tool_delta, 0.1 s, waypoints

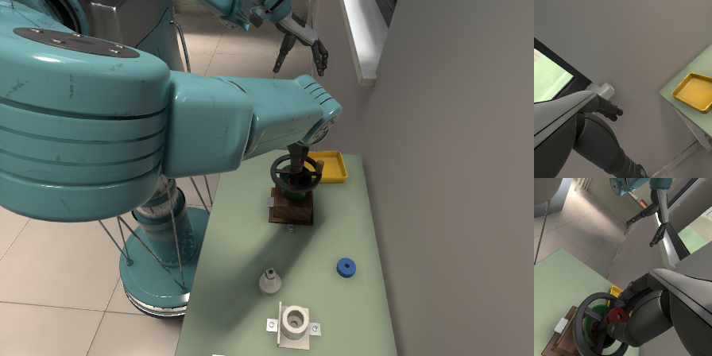R 72 431 441, 1 100 0, 26 0 97, 19, tips 16 30 124, 24 64 125, 6 62 124. L 92 402 749, 0 100 0, -100 0 7, 96, tips 15 12 123, 21 -106 124, 4 -106 125. Base. Camera 1387, 2 74 67, 100 -2 0

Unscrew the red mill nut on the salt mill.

R500499500500501435485t500519494i499493498m500493497 L500499500500500500500 B500500500
